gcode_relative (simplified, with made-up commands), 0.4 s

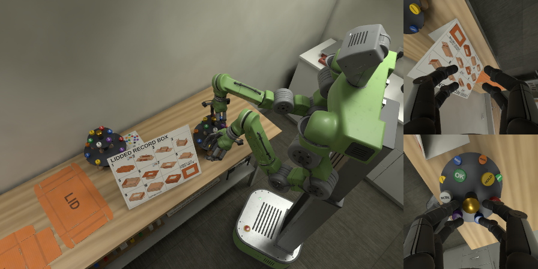R 522 -31 223, -1 0 -100, 68 -73 0, 41, tips 18 -28 146, 18 29 146, -18 22 145, -18 -22 145. L 439 238 310, 47 30 -83, -55 84 0, 46, tips 19 31 147, 18 -31 146, -18 -31 147, -18 31 146. Base. Camera 174 880 1324, 27 -55 -79, -88 -48 4

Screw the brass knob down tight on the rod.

T1 G91 G1 X13.1 Y-4.7 Z0.2 A0.1 B0.1 C47.6 S39.9
T1 M100 (thumb) 0.2 1.2 0.9
T1 M100 (middle) 0.0 1.2 0.3
T1 M100 (ring) 0.0 -1.1 0.5
T2 G91 G1 X0.0 Y0.0 Z0.0 A0.0 B0.0 C0.0 S45.9
